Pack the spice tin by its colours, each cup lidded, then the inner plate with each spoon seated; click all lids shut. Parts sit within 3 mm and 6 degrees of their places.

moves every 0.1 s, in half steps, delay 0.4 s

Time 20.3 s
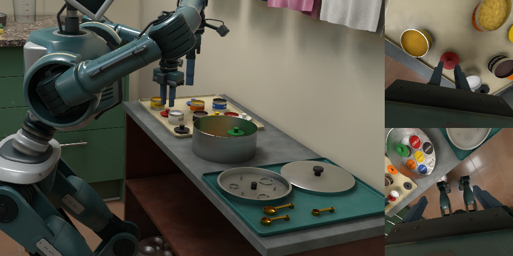C520 R505602625500600500498500400110e492558553 L486659735500600500578500437027e415595759

hold
L502500501
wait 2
L501516498
L501532498
L500536500
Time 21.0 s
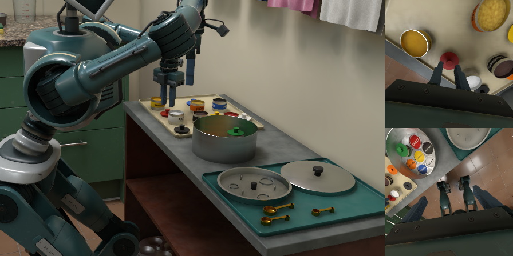C520 R505602625500600500498500400110e492558553 L487658735500600500578500437027e416595759

L500530500
L500518500
hold
hold
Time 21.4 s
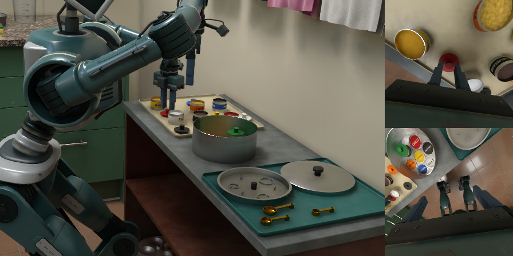C520 R505602625500600500498500400110e492558553 L487663735500600500578500437027e416595759

L500500500500500500473
hold
hold
hold
hold
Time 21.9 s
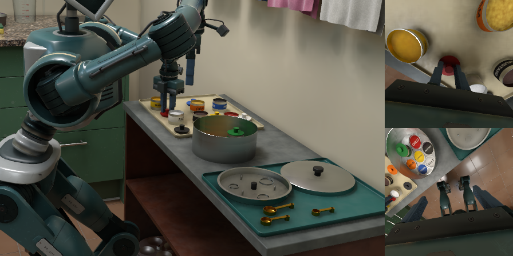C520 R505602625500600500498500400110e492558553 L487666735500600500578500437027e417595759

hold
L503470499
L510442498
L532428492
L559432484
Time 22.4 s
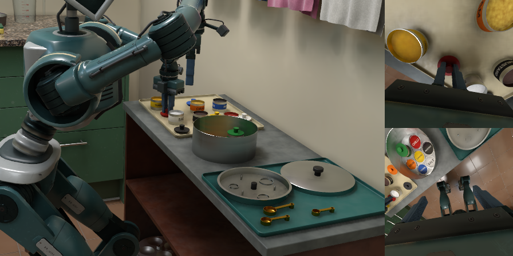C520 R505602625500600500498500400110e492558553 L487666735500600500578500437016e417595759

L584454477
L599476473
L604490471
L603494473
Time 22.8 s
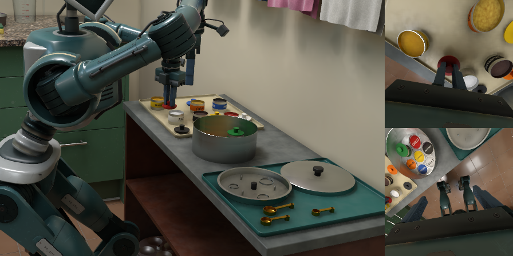C520 R505602625500600500498500400110e492558553 L490656734500600500578500437016e419596759

L603494473e603506477
L603492473e600500469
L603494473
L598498475
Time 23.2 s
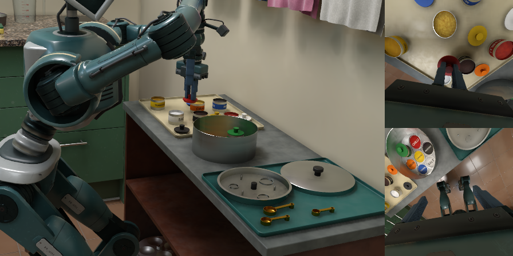C520 R505602625500600500498500400110e492558553 L507649729500600500578500437016e441599759

L578506481
L551514487
L526512496
L509504499
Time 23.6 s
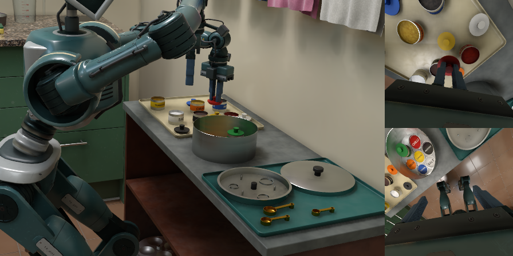C520 R505602625500600500498500400110e492558553 L531648722499600500578501437016e463600752

hold
hold
hold
L500522500
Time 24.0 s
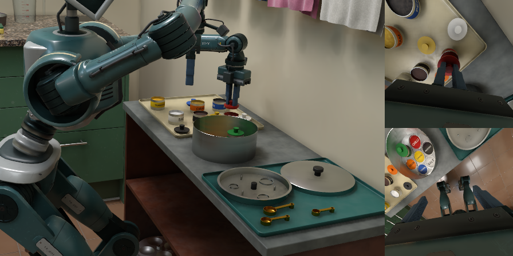C520 R505602625500600500498500400110e492558553 L543650719500600500578500437016e474602746

L501542498
L501546498
L500538500
L500536500
L500540500
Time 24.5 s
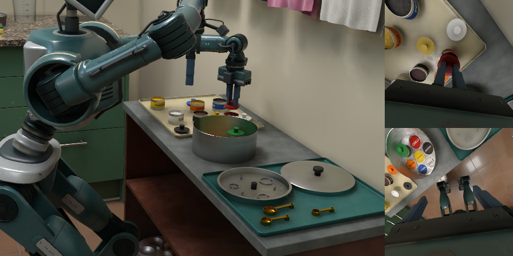C520 R505602625500600500498500400110e492558553 L544652719500600500578500437016e474602746

L500542500
L499538502
L497516501
L497488501
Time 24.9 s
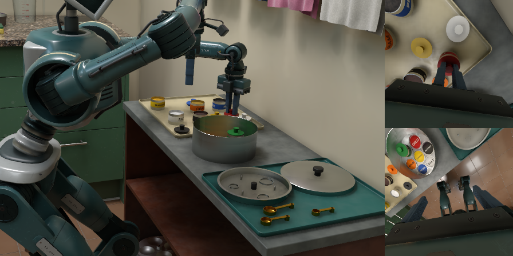C520 R504601625500600501498501400110e492558553 L544658718501600500578500437016e474604746

L498456499
L498432499
L498450499
L500482500
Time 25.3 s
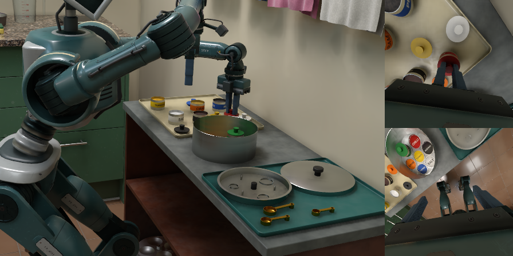C520 R504602625500600501498501400110e492558552 L544658718501600500578499438016e474604746

hold
hold
L501470494
L502440486
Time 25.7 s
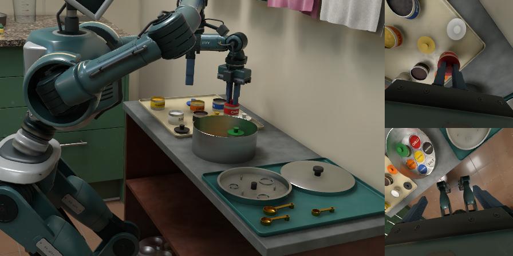C520 R505602625500600500498500400110e492558553 L543649718500600500578500437016e474602746

Re499500502 L505428459e522470483
L508434431
L512456407
L512478396
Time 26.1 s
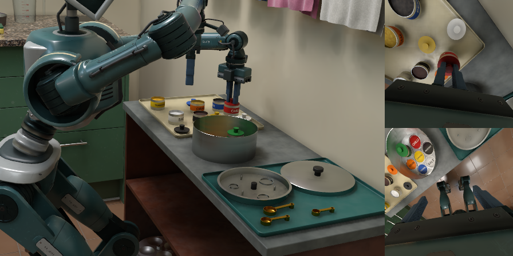C520 R505602625500600500498500400110e492558553 L544646718500600500578500437016e474601746

L512494392
L512500392
L514502391
L514502391
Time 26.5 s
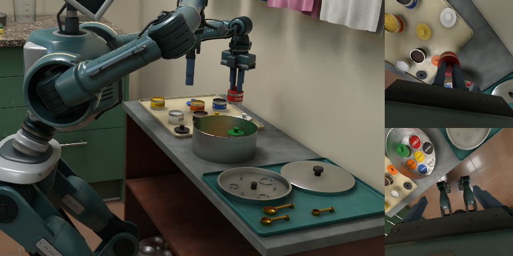C520 R505602625500600500498500400110e492558553 L545633705500600500578500437016e481595740

L514502393
L511504398
L509510419
L507512442
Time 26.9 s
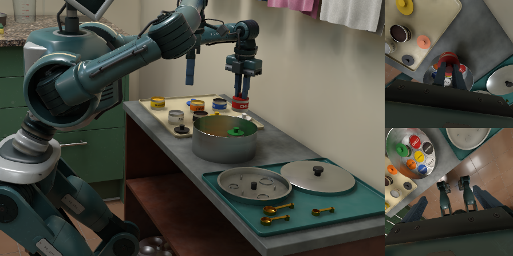C520 R505602625500600500498500400110e492558553 L548633681500600500578500437016e492595728

L504508471
L501502492
L500500500
hold
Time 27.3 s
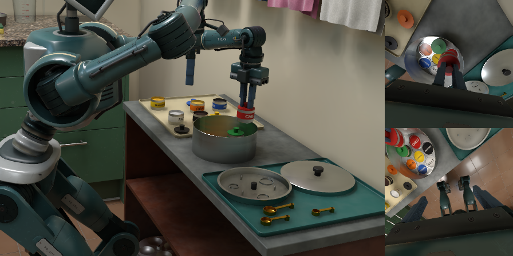C520 R505602625500600500498500400110e492558553 L550634660500600500578500437016e500595714

L500504500
L500524500
L502548501
L502570501
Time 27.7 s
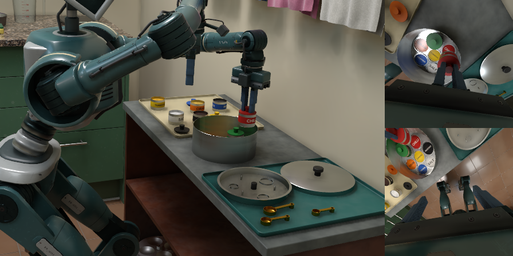C520 R505602625500600500498500400110e492558553 L550635657500600500578500437016e501595712

L502580501
L500568500
L500550500
L500536500
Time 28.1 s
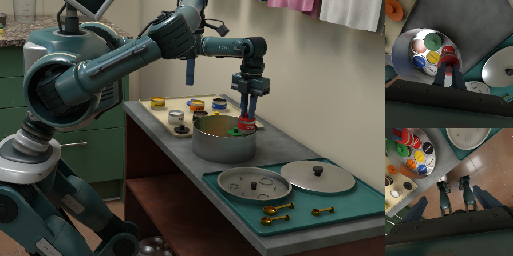C520 R505602625500600500498500400110e492558553 L550640657500600500578500437016e501597712

L500528500
L500514500
hold
hold
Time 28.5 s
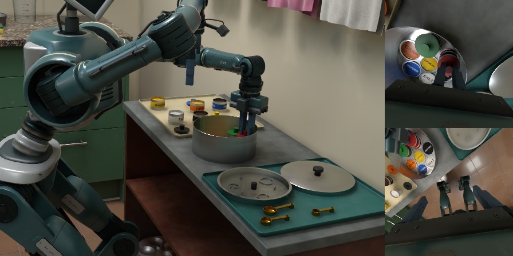C520 R505602625500600500498500400110e492558553 L550656657500600500578500437016e500604713

hold
L500502500500500500511
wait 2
L499502502
hold
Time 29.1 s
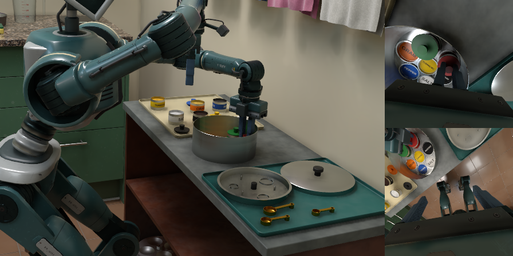C520 R505602625500600500498500400110e492558553 L550658657500600500578500437016e500606713

hold
L498472506
L494442513
L483424534
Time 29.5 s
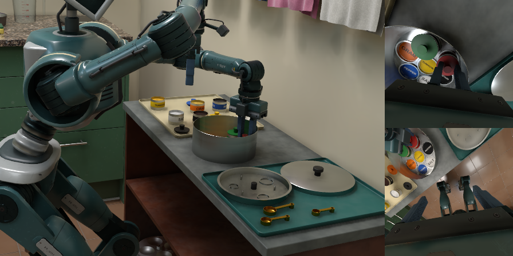C520 R505602625500600500498500400110e492558553 L550658656500600500578500437027e500606713

L471430557
L462452579
L454476591
L452494597
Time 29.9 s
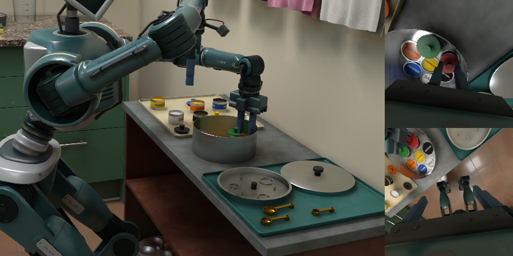C520 R505602625500600500498500400110e492558553 L550652658500600500578500437027e500603714

L452502597
L453512595e429500570
L456524592e428504561
L462548579e433514550
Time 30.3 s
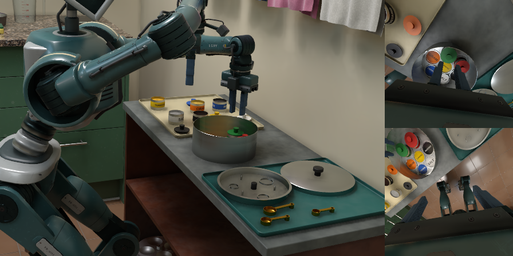C520 R505602625500600500498500400110e492558553 L544642671501600500578499437027e492599728

L471568564e442518538
L483568539
L493554517
L498532504
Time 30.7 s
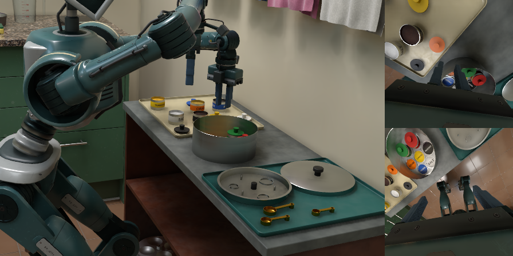C520 R505602625500600500498500400110e492558553 L533644694501600500578499437027e477600744

hold
L500500500
hold
L500502500
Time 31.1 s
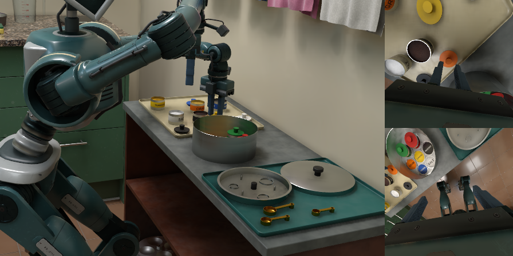C520 R505602625500600500498500400110e492558553 L528657703500600500578500437027e468604749

L500516500
L501532498
L501538498
L500532500
L500518500
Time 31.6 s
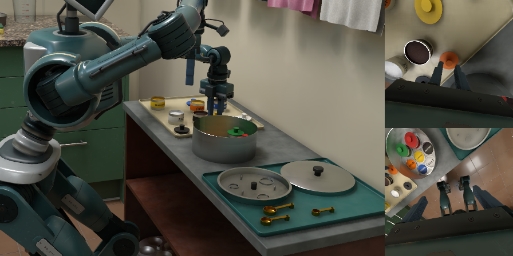C520 R505602625500600500498500400110e492558553 L528659703500600500578500437027e468604749

hold
hold
L500500500500500500473
hold
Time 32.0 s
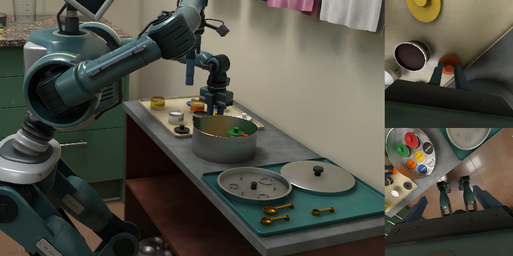C520 R505602625500600500498500400110e492558553 L528666703500600500578500437027e468606749

hold
hold
hold
hold
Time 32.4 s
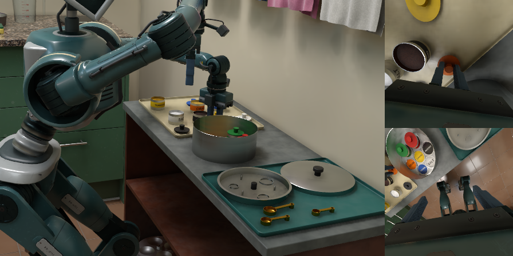C520 R505602625500600500498500400110e492558553 L528666703500600500578500437018e468607749

L500468500
L498436504
L490424528
L480434557
L473456584
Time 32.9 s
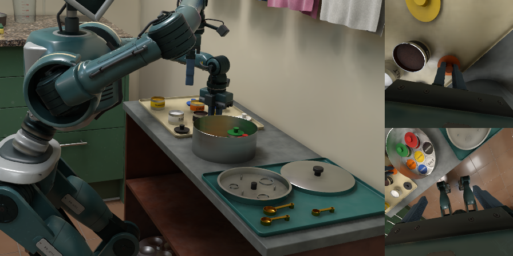C520 R505602625500600500498500400110e492558553 L528666703500600500578500437016e468607749

L468480599
L465492607
L467494608
L467494608
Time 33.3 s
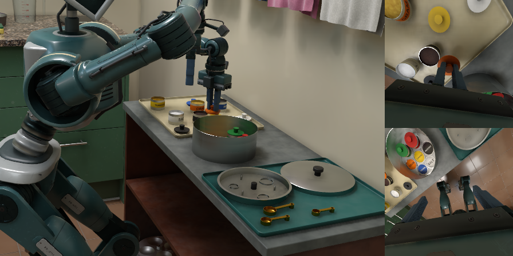C520 R505602625500600500498500400110e492558553 L526651711501600500578500437016e464602752

L468496599
L475506578
L484516552
L493514527
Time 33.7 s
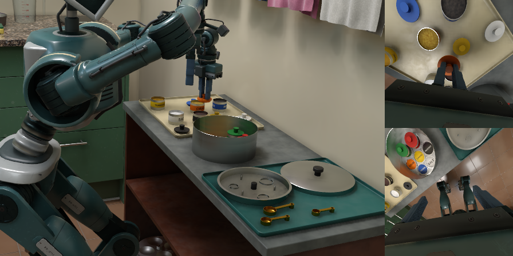C520 R505602625500600500498500400110e492558553 L519649734500600500578500437016e449600757

hold
hold
hold
L501518498
